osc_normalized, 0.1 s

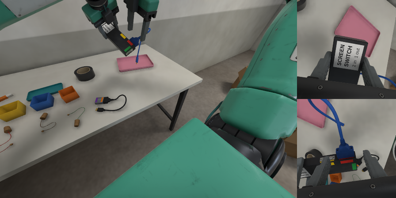R 527 -290 305, 34 5 -94, -92 -18 -34, 64. L 648 -227 294, 50 -31 -81, 3 -93 37, 55. Camera 119 -50 421, 55 -40 -73, -59 -81 0

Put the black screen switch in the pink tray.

[-0.003, 0.009, 0.015, 0.015, -0.025, -0.056, -0.16, 0.000, 0.000, 0.000, 0.000, 0.000, 0.000, 0.17]
